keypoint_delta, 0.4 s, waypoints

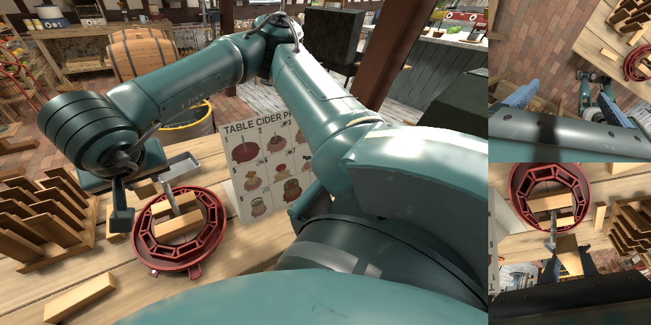R -203 284 253, -26 85 45, -87 0 -50, 34. L -471 61 -131, 0 100 0, 70 0 72, 110. Base. Head -46 43. Camera 528, 0 68 73, 100 0 0

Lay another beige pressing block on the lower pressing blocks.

R492585479479501486536500522 L500500500 B500500500
